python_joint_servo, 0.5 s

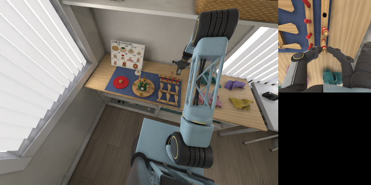R joints -10 47 -15 92 17 40 -14, 804 -1 132, 6 1 -100, 100 1 6, 14, tips 0 -20 176, 30 122 159, 0 17 178, -30 124 157. Torso joints 523. Base. Camera 5 221 899, 49 13 -86, 26 -96 0
arm.servo_j([-0.176, 0.813, -0.259, 1.613, 0.305, 0.694, -0.236])
arm.gripper.move(0.014)
arm.move_thumb(0.000, -0.020, 0.176)
arm.move_index(0.030, 0.122, 0.159)
arm.move_middle(0.000, 0.017, 0.178)
arm.move_ring(-0.030, 0.124, 0.157)
torso.move(0.523)
base.move(0.000, 0.000, 0.000)

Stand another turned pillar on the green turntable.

arm.servo_j([-0.180, 0.788, -0.266, 1.613, 0.297, 0.718, -0.230])
arm.gripper.move(0.000)
arm.move_thumb(0.000, -0.006, 0.170)
arm.move_index(0.030, 0.114, 0.166)
arm.move_middle(0.000, -0.005, 0.168)
arm.move_ring(-0.030, 0.115, 0.164)
